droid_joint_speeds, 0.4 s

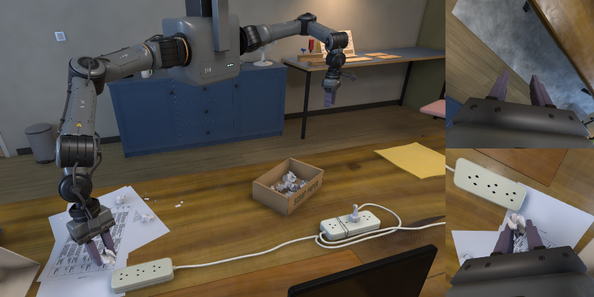R joints 90 78 -123 58 -49 21 -107, 406 -730 60, 20 2 -98, 9 -100 0, 28. L joints 121 74 -129 112 -78 4 -47, 400 432 178, 0 0 -100, 11 -99 0, 45. Torso joints 393. Base. Camera 1016 -847 624, -66 60 -45, 69 73 -4

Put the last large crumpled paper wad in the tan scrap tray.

[0.14, 0.08, 0.23, 0.75, -0.29, -0.53, 0.47, 1.00, 0.00, 0.00, 0.00, 0.00, 0.00, 0.00, 0.01, 0.52, 0.000, 0.000, 0.000, 0.000]
